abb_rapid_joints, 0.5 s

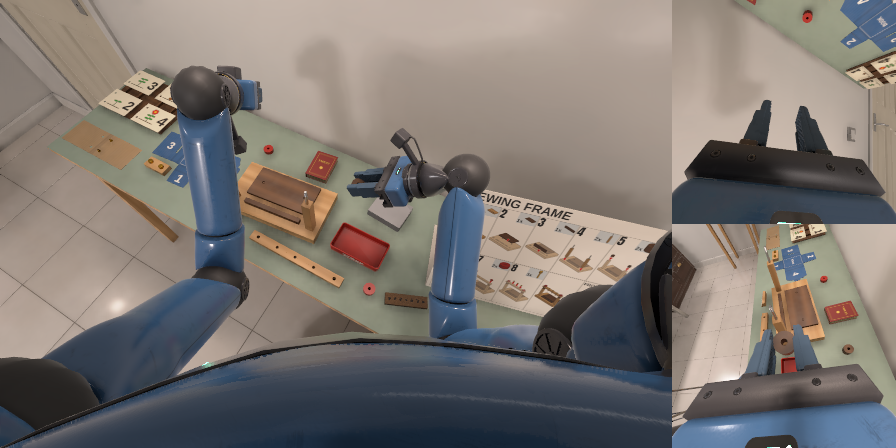R joints 9 -1 131 51 -98 138, 468 -100 273, 41 72 -56, 85 -53 -6, 27. L joints -10 27 117 -1 -94 0, 655 113 368, 75 -13 -65, 17 99 0, 36. Torso joints 722. Base. Camera 93 -8 828, 46 -5 -89, -12 -99 0
T_ROB_R: MoveAbsJ [8.5,-0.7,130.6,51.2,-97.6,138.0], vmax, fine, tool0;
T_ROB_R: g_MoveTo 27.4;
T_ROB_L: MoveAbsJ [-10.3,26.6,117.1,-0.7,-94.0,0.2], vmax, fine, tool0;
T_ROB_L: g_MoveTo 36.2;
Set_torso [722.1];
Set_base [0.0,0.0,0.0];

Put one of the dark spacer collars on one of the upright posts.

T_ROB_R: MoveAbsJ [-10.4,3.6,126.5,33.0,-94.9,145.1], vmax, fine, tool0;
T_ROB_R: g_MoveTo 18.7;
T_ROB_L: MoveAbsJ [-10.4,26.6,117.1,-0.7,-94.0,0.2], vmax, fine, tool0;
